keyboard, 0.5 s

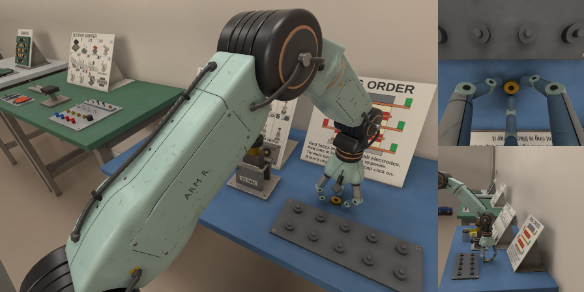R 287 541 486, 0 100 0, -44 0 90, 38, tips 0 -27 146, 24 13 146, -23 14 147. Base. Camera 559, -5 57 82, 100 8 0

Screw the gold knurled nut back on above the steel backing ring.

> f1 x16 thumb 0 7 0 index -5 -3 0 middle 6 -4 0
